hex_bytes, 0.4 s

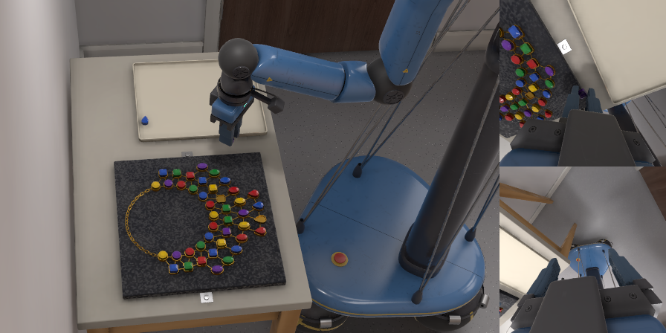R 83 1246 1545, 0 100 0, 44 0 90, 94. L 75 1322 1117, 0 100 1, 49 -1 87, 17. Base. Camera 1387, 7 79 62, 100 -9 0

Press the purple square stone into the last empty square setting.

8008008008008008000006614378237FE7FB8F8FF2800800800
